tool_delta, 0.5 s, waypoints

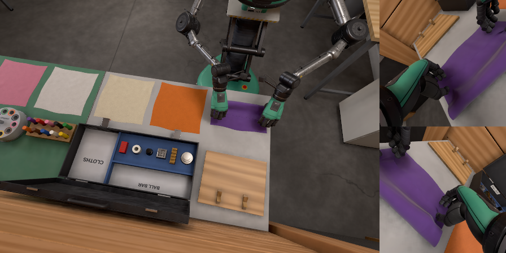R 161 865 399, -1 100 1, 8 1 -100, 25, tips 15 27 124, 20 67 126, 4 67 125, -13 67 122, -28 69 109. L 364 864 363, 0 100 0, 41 0 91, 24, tips 15 -27 124, 21 -67 126, 4 -67 125, -13 -67 122, -28 -69 109. Base. Camera 1687, 1 94 35, 100 -1 0

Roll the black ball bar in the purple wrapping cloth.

R496517487500500500501t500500500i500500500m500500500r500500500l500501500 L496483487500500500501t500501501i500499500m500500500r501499500l500499500 B501500500
